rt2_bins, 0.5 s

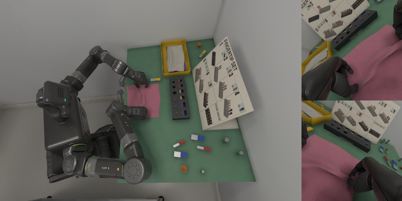R 469 -64 14, 7 17 -98, 92 -38 0, 0, tips 15 41 123, 16 56 124, 6 45 63, -10 43 56, -22 41 51. L 534 116 16, -6 2 -100, -92 39 6, 18, tips 15 -24 124, 15 -71 125, 6 -44 74, -10 -40 66, -21 -39 60. Base. Camera 502 -440 846, 5 46 -89, 92 -37 -14

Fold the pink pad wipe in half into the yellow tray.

0 128 128 128 128 128 128 255 128 128 128 128 128 128 128 128 128 128 128 128 128 128 128 127 128 135 128 126 128 145 128 131 127 129 125 127 128 128 128 128 128 128 128 128 128 128 128 128
